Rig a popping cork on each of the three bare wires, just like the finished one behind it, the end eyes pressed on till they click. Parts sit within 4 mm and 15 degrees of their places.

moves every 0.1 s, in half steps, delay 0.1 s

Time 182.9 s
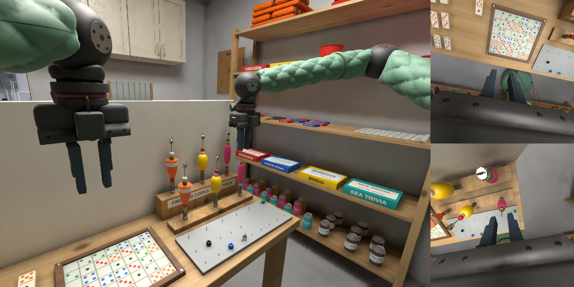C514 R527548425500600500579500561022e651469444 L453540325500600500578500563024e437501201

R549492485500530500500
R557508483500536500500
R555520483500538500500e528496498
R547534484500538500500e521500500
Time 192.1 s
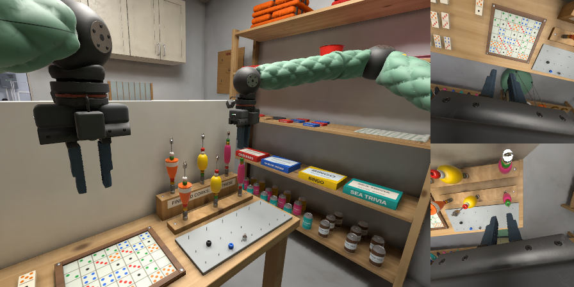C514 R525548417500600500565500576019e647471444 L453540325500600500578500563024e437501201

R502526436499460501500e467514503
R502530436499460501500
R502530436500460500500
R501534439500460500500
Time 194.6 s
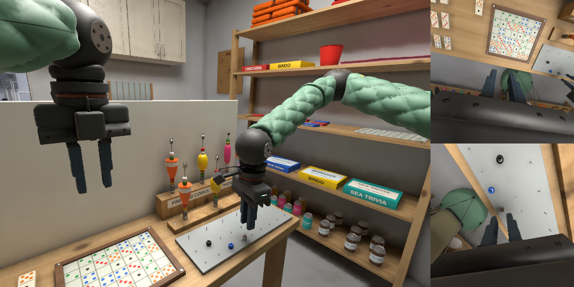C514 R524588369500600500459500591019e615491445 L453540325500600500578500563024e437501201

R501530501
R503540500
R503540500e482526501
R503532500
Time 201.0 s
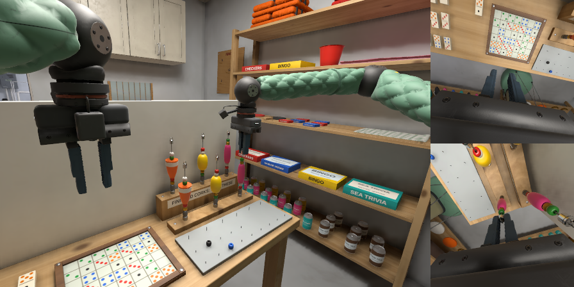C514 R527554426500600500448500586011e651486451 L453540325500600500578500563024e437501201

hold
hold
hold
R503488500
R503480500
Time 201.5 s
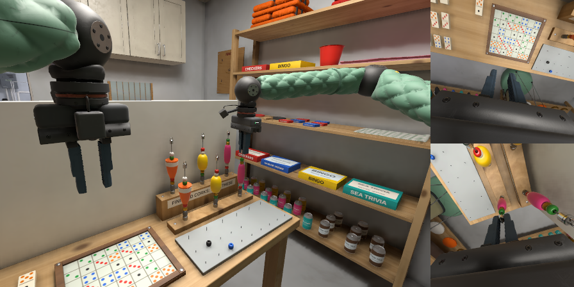C514 R527553426500600500448500586011e651486451 L453540325500600500578500563024e437501201

R503486500
R504502499
R503512500e487506501
R503512500
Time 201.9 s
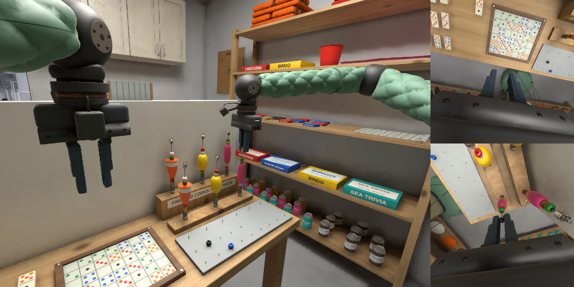C514 R527553426500600500448500586011e651485451 L453540325500600500578500563024e437501201

R501506499
hold
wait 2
R503498500500500500510
hold
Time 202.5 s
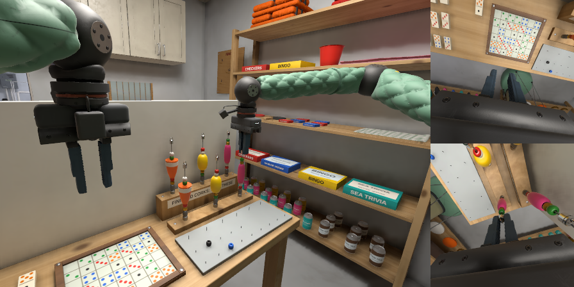C514 R527554426500600500448500586011e651485450 L453540325500600500578500563024e437501201

hold
hold
R501490499
R499478499
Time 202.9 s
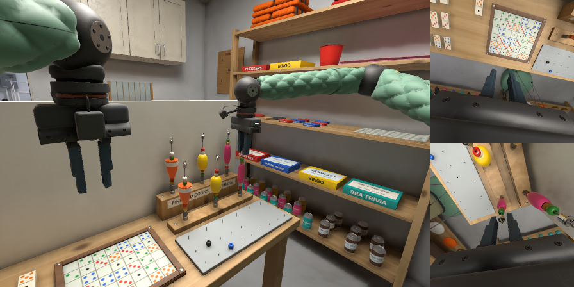C514 R527554426500600500448500586021e651485450 L453540325500600500578500563024e437501201

R497468500
R497468500
R499474499
hold
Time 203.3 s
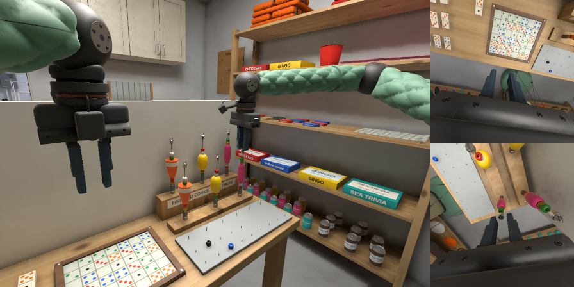C514 R526549426500600500448500586021e650483450 L453540325500600500578500563024e437501201

hold
hold
R503498500500500500479
hold
hold
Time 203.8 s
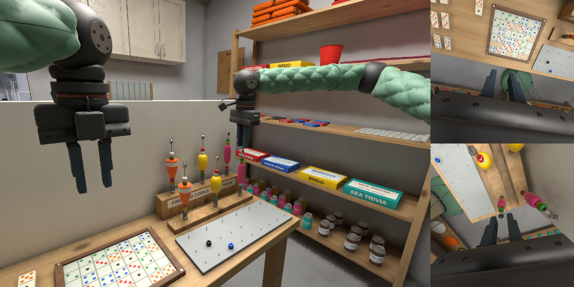C514 R526548426500600500448500586020e650483450 L453540325500600500578500563024e437501201

hold
hold
hold
R504500499
R503508500
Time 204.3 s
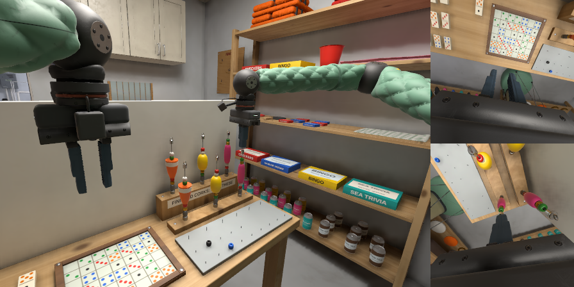C514 R526548426500600500448500586000e650483450 L453540325500600500578500563024e437501201

R503514500
R503516500e489508502
R504522499
R503528500
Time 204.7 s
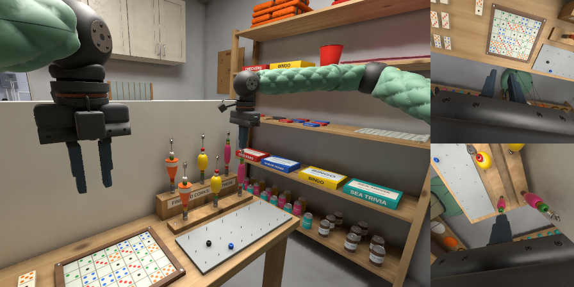C514 R526549426500600501448499586000e650483450 L453540325500600500578500563024e437501201

R503530500
R503530500
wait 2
R503520500
R503510500
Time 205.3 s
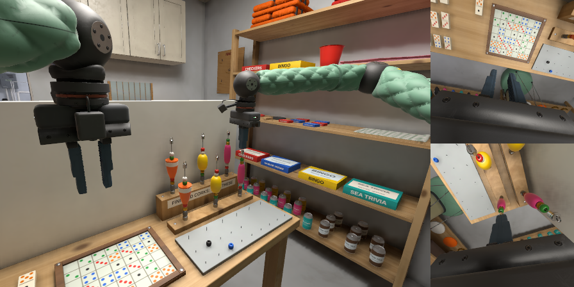C514 R526549426500600500448500586000e649484450 L453540325500600500578500563024e437501202

R503500500
R503494500499500501520
R504492499
R506492497501500501500
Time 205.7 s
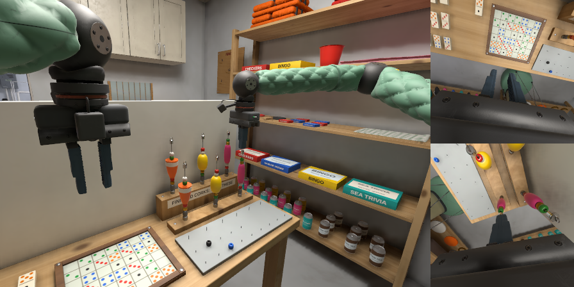C514 R525549426500600499448501586012e650484450 L452540326500600500578500563024e437501201

hold
R503498497
R503508497
R504520499
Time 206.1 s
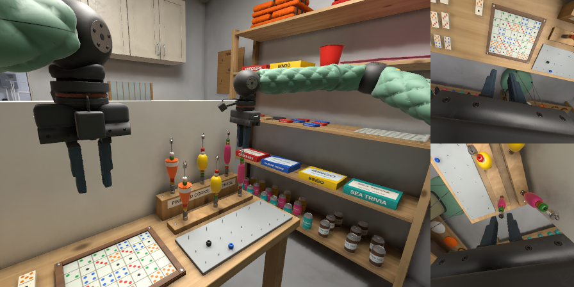C514 R526549426500600500448500586020e650484450 L453540325500600500578500563024e437501201

R504524499e489510502
R506522497
R504510496
R503504497
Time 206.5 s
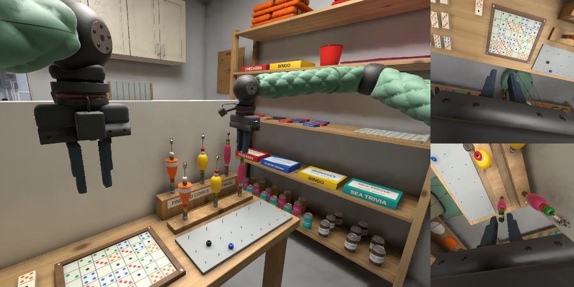C514 R526554425500600500448500586020e650485450 L453540325500600500578500563024e437501201

hold
R503498500500500500480
hold
hold
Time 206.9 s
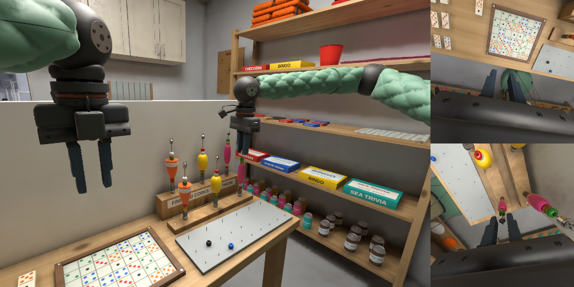C514 R526554425500600500448500586011e650485450 L453540325500600500578500563024e437501201

hold
hold
hold
R503496500
R503492500
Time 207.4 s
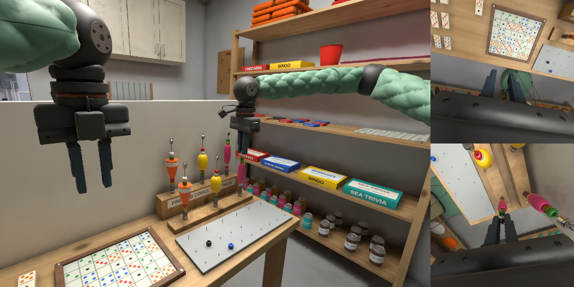C514 R526554425500600500448500586011e650485450 L453540325500600500578500563024e437501201

hold
hold
R503492500501500501510
hold
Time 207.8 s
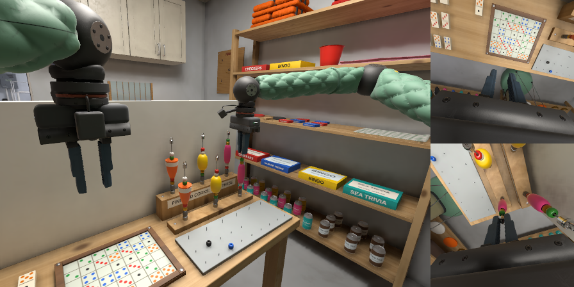C514 R526554425500600500448500586011e650485450 L453540325500600500578500563024e437501201

hold
hold
hold
hold
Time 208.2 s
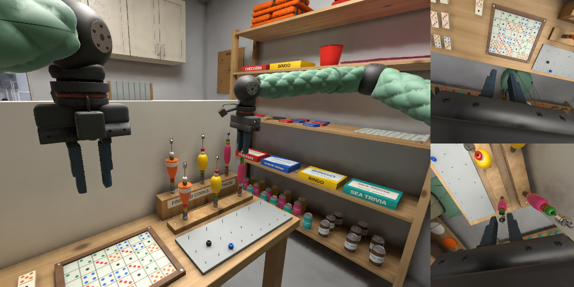C514 R526553425500600500448500586021e650485450 L453540325500600500578500563024e437501201

hold
hold
R504478499
R503458497
R503448497500510500500
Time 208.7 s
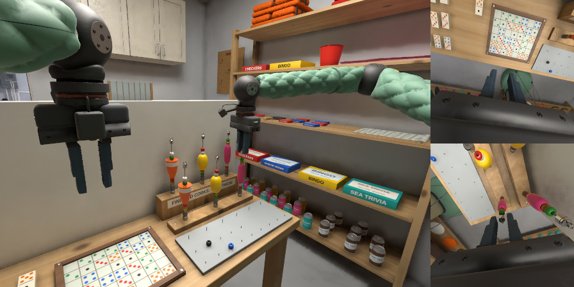C514 R526551426500600500448500586021e650484450 L453540325500600500578500563024e437501201

R502456496500522500534e489478491
R500462494500534500500
R500466494500540500500
R502466493500540500500
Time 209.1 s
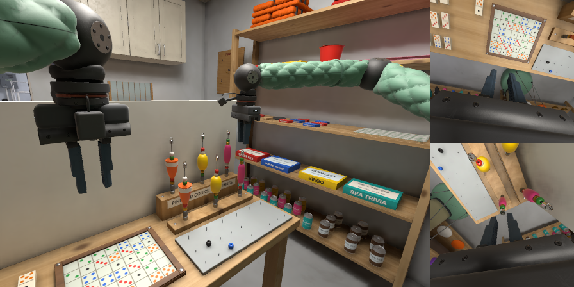C514 R526543424500600500464500593031e650478448 L453540325500600500578500563024e437501201

R502466493500540500500e488476490
R500468492500540500500e488476490
R500468492500540500500e488478490
R500468492500540500500e488480490
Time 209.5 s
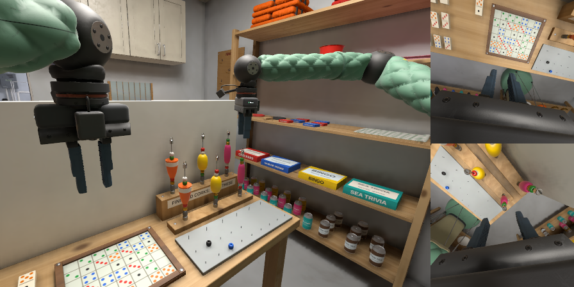C514 R525536423500600500492500600055e650473445 L453540325500600500578500563024e437501201

R500468492500540500500e488480490
R500466492500542500500e488478490
R500468492499542501500e488478490
R500468492501540501500
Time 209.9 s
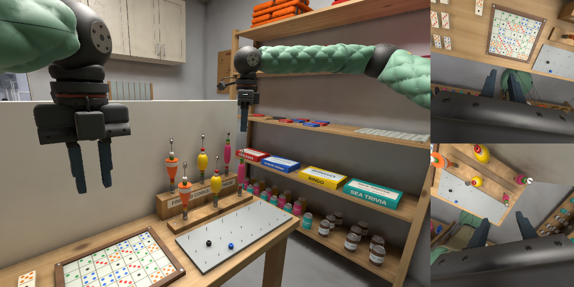C514 R525530422500600500521500598055e650467443 L453540325500600500578500563024e437501201

R500468492500540500500
R501468489500540500500
R500468492500540500500
R502468490500540500500e488474484
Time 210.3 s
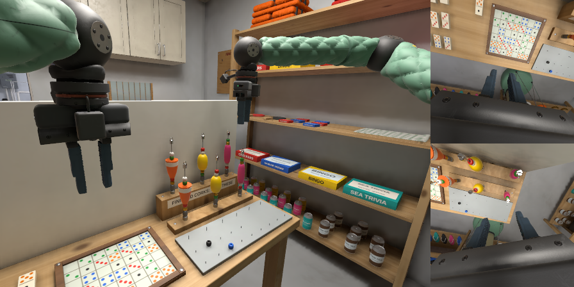C514 R524524420500600500548500588055e650462440 L453540325500600500578500563024e437501201

R502468490500540500500e487474482
R500470492501536501500e487478485
R502476493500530500500e486484488
R500480494499524501500
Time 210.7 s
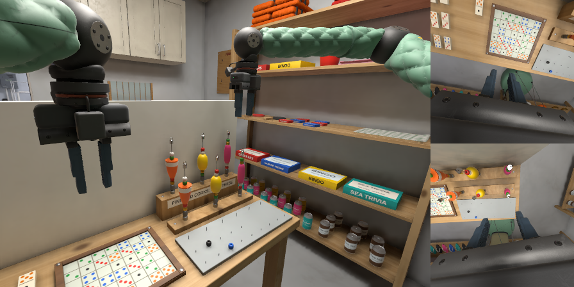C514 R524518418500600501570500572055e650456436 L453540325500600500578500563024e437501201

R502484496500518500500
R502480496500512500500
R502480493
R503486494
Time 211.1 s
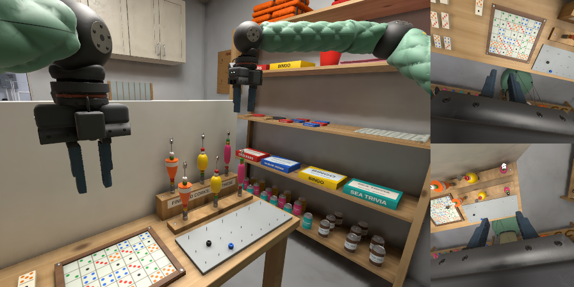C514 R524515417500600500578500563055e649454435 L453540325500600500578500563024e437501201

R503494497
hold
R503498500
hold
